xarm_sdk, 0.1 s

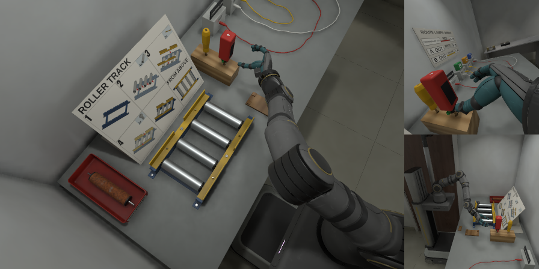R 560 -352 176, 90 -13 -41, -10 -99 11, 66, tips 12 0 104, 17 79 105, 3 79 106. Base. Camera 404 176 813, 19 -30 -94, -84 -54 0
arm.set_servo_cartesian([560.2, -351.8, 175.7, 165.1, -65.1, 7.9])
arm.set_gripper_position(698)
arm.move_thumb(12.4, 0.3, 104.4)
arm.move_index(17.4, 78.8, 105.4)
arm.move_middle(2.9, 79.3, 105.5)
base.move(0.0, 0.0, 0.0)

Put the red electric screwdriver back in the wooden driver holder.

arm.set_servo_cartesian([513.9, -352.5, 196.9, 165.5, -65.0, 7.7])
arm.set_gripper_position(697)
arm.move_index(17.4, 79.6, 105.6)
arm.move_middle(3.0, 79.2, 105.5)
base.move(-0.1, 0.0, 0.0)
